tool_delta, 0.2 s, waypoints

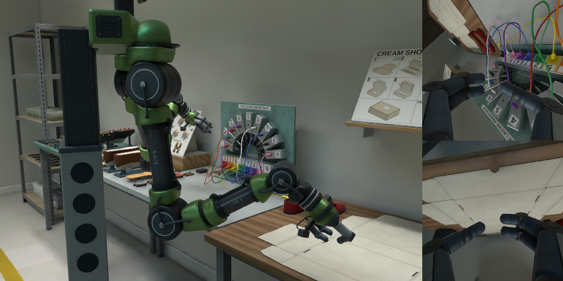R 328 440 978, 46 81 36, -62 0 79, 23, tips 0 -20 130, 12 20 130, -12 20 130. L -3 269 1847, 79 50 -35, 5 52 86, 23, tips 0 20 130, 12 -20 131, -12 -20 131. Base. Camera 564, 0 17 99, 100 1 0

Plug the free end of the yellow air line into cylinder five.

R500500500500500500501t500500500i500501500m500500500 L513449555495507514501t500500500i500500500m500500500
